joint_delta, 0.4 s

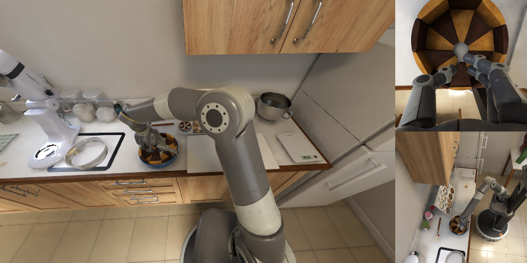R joints -34 34 34 92 -50 72 135, 400 484 79, 12 -5 -99, 21 -97 7, 21, tips 0 -21 175, 30 12 175, 0 23 179, -30 121 160. Torso joints 740. Base. Head 11 47. Camera 18 172 695, 67 13 -73, 18 -98 0

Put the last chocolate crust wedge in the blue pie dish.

R493516490521499459532486t500509497i500500500m500487496r500500500 B500500500 E500500
